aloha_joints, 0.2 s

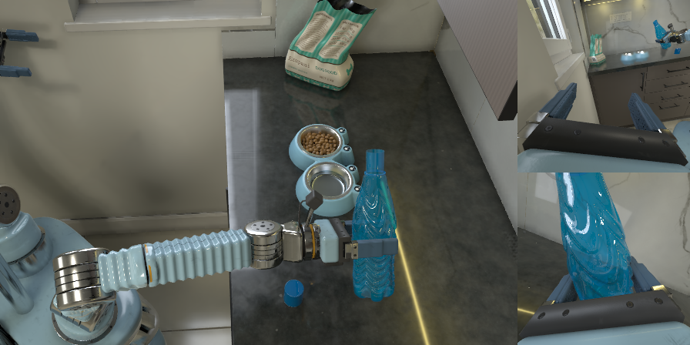R joints -18 -9 -50 92 36 -14 86, 460 -694 994, 71 -70 0, -58 -59 57, 81. L joints 31 -26 -8 115 67 86 61, 346 293 973, 65 -75 -7, -73 -60 -32, 94. Torso joints 252. Camera -105 -872 1823, 49 42 -77, 66 -75 1
[0.547, -0.461, -0.143, 2.000, 1.174, 1.498, 1.059, 1.00, -0.306, -0.160, -0.876, 1.604, 0.631, -0.244, 1.501, 0.87, 0.252]

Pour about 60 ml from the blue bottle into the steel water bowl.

[0.547, -0.461, -0.144, 2.001, 1.174, 1.499, 1.058, 1.00, -0.219, -0.173, -0.765, 1.658, 0.648, -0.285, 1.330, 0.76, 0.252]
